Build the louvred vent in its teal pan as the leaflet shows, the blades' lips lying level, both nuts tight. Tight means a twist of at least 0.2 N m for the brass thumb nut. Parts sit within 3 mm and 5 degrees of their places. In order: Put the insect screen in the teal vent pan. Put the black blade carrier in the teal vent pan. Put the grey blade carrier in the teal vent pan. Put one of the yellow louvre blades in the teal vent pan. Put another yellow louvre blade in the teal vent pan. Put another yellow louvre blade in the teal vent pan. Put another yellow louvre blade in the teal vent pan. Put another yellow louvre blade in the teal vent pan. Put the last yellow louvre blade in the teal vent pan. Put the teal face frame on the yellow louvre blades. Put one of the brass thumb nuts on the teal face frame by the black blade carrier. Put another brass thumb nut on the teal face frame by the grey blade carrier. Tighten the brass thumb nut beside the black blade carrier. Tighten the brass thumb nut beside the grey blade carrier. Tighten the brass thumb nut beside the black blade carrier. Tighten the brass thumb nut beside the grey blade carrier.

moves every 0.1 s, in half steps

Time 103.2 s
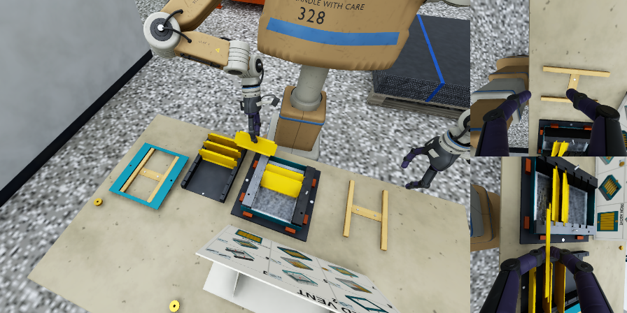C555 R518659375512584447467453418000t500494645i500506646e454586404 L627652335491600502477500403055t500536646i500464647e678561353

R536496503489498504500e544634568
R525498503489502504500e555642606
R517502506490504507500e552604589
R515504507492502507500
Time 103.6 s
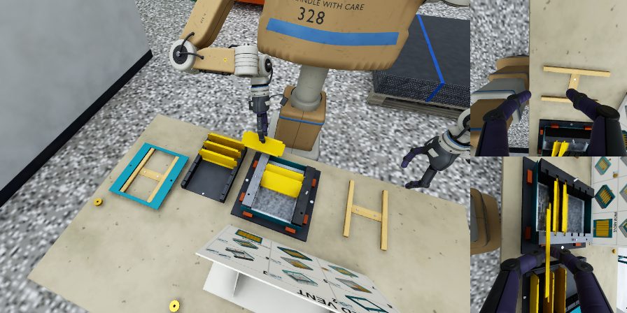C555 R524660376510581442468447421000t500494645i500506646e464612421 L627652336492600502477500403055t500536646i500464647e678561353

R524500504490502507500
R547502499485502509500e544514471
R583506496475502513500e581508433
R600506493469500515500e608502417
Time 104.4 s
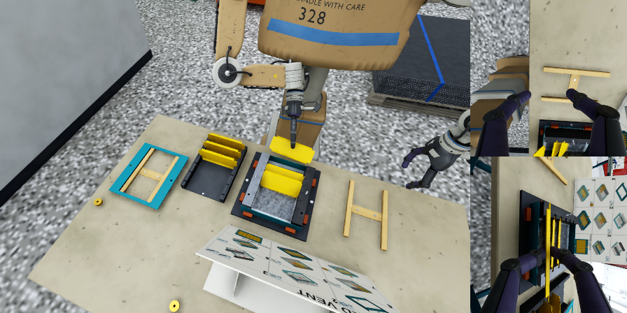C555 R550663371498561421477423441000t500494645i500506646e493613403 L627652335491600502477500403055t500536646i500464647e678561353

R493510490
hold
hold
hold
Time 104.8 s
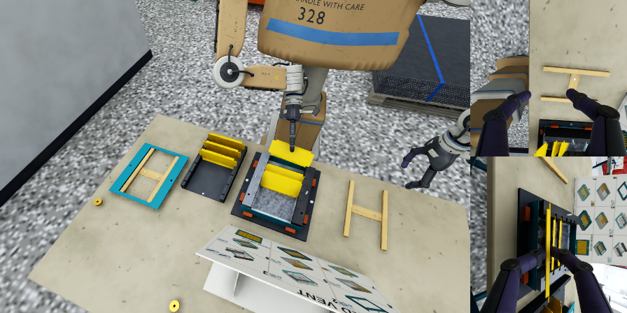C555 R549665370498561421477423441000t500494645i500506646e494611400 L627652335491600502477500403055t500536646i500464647e678561353

hold
hold
R495496502
hold
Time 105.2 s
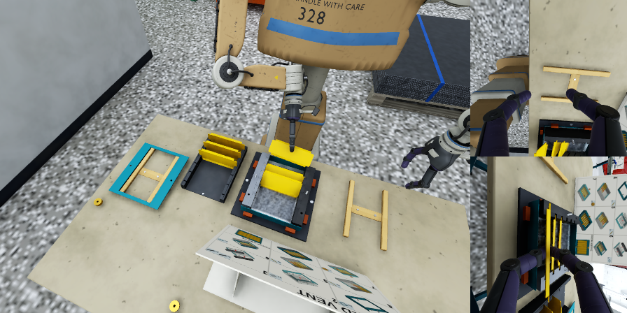C555 R548665370498562421477423440000t500494645i500506646e494611400 L627652335491600502477500403055t500536646i500464647e678561353

hold
hold
R499500502
R497504501499500502500
R496506498
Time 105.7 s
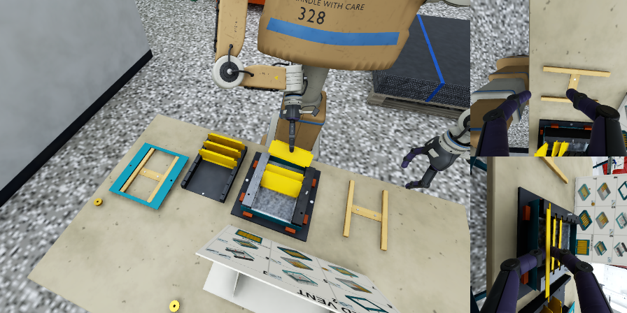C555 R548665369498561421477423441000t500494645i500506646e494610400 L627652335491600502477500403055t500536646i500464647e678561353

R495506496e501484483
R495504496e498480479
R496504494
R498506495
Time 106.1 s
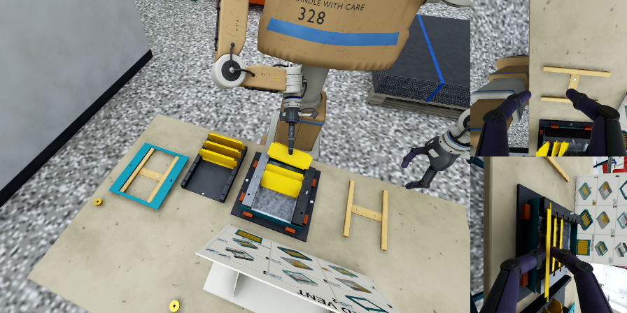C555 R548667368498561421477423441000t500494645i500506646e494607397 L627652335491600502477500403055t500536646i500464647e678561353

R500504496
R500504496e502484486
R495504496
R494504495501498498500
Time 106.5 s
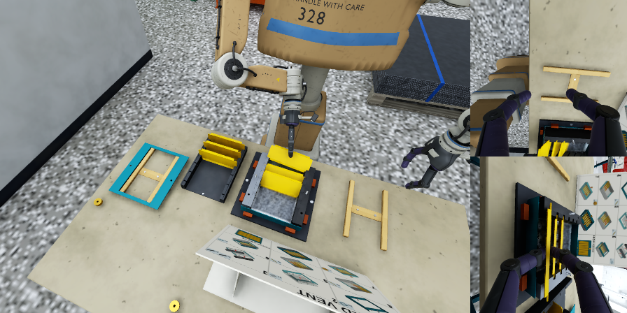C555 R548668366498561421477423441000t500494645i500506646e495605395 L627652335491600502477500403055t500536646i500464647e678561353

R495504496500494496500
R495504498498492495500
R493506497498494495500
R491506496500496496500
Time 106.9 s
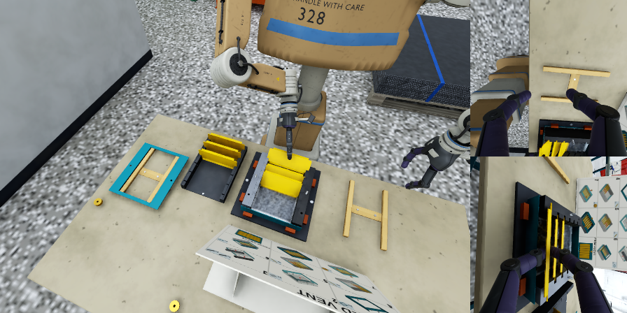C555 R547670365503560420477423441000t500494645i500506646e497598389 L627652335491600502477500403055t500536646i500464647e678561353

R494504495
R495504496
R495506496
R496506494
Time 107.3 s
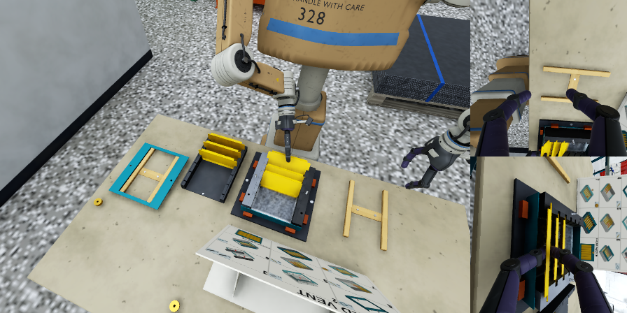C555 R546671363505560420477423441000t500494645i500506646e498595387 L627652335491600502477500403055t500536646i500464647e678561353

R496504494
R497502497
R497500501
hold
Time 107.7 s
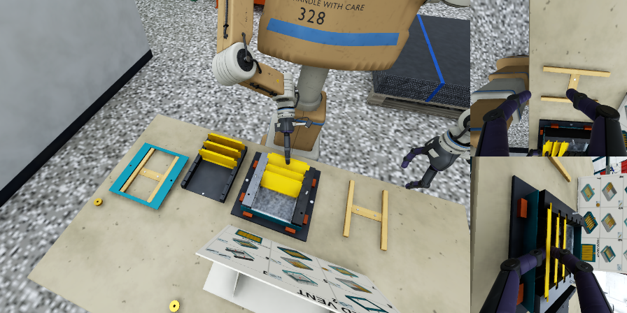C555 R545673362505560420477423440000t500494645i500506646e499594386 L627652335491600502477500403055t500536646i500464647e678561353

hold
R499496506t500516492i500474485
R500492509t500502499i500497499
R502490510t500498500i500502500
R502490510t500496500i500504500e495494498
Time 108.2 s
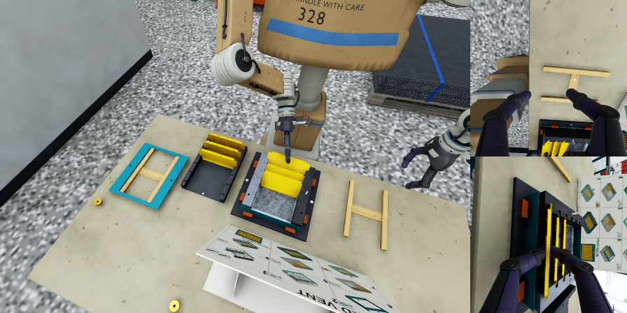C555 R546672363505561421477423440000t500492645i500508647e498595386 L627652335491600502477500403055t500536646i500464647e678561353

R501488512498500499500t500492500i500508500e495494498
R501482513t500490500i500509500e491498500
R494466517501500498500t500493500i500507500e473496501
R481454518505500498500t500498500i500503500
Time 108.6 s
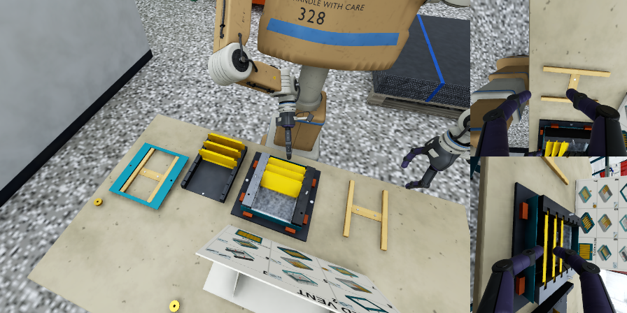C555 R546668366505561421477423440017t500483645i500516646e495594387 L627652335491600502477500403055t500536646i500464647e678561353

R463466503519500493500t500500501
R453484487530500487500
R453492479536500483500
R453492477536498483500e382536591
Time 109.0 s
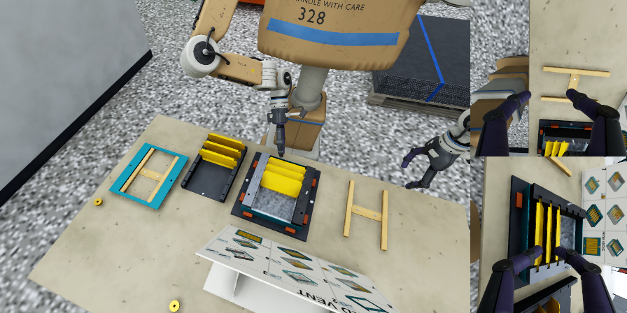C555 R538664364510574434471439427017t500483646i500516646e473593393 L627652335491600502477500403055t500536646i500464647e678561353

R443494476535498485500e416532583
R436494477535498485500e445498548
R436498477538500484500e455470517
R421500482542500484500
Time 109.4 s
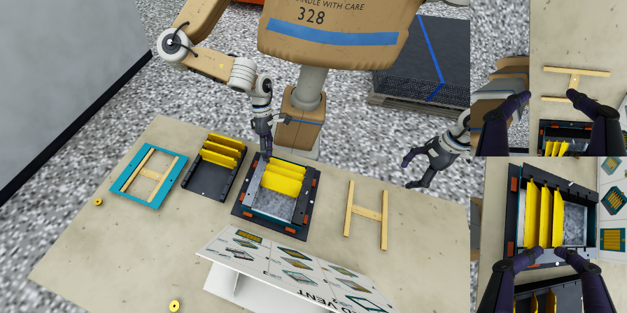C555 R526664360520588456466464413017t500483646i500516646e458594405 L627652336491600502477500403055t500536646i500464647e678561353

R395498490549500483500
R377496506542500484500
R377496523527500488500
R385498536517500492500
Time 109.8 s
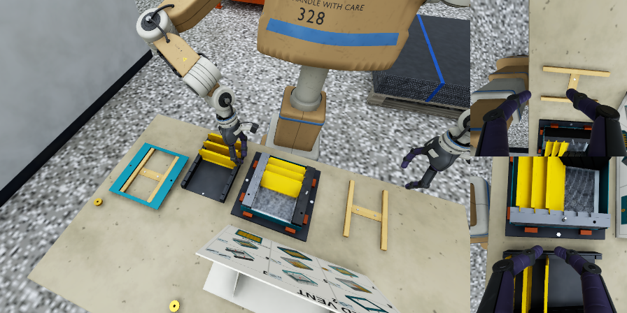C555 R502664361529594482464493407017t500483646i500516646e447584412 L627652335491600502477500403055t500536646i500464647e678561353

R395500538511500496500
R418500531505500498500
R442500522504500500500e482480525
R466498513503500499500
